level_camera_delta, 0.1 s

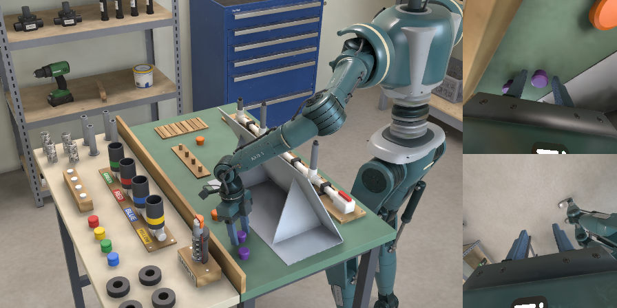R 649 847 2000, 1 100 -1, 46 -1 -89, 50. L 32 979 1166, 17 98 -12, 53 1 85, 50. Base. Camera 997, 0 52 85, 100 -1 0

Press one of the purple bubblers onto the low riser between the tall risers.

R500499500 L500500500 B500500500
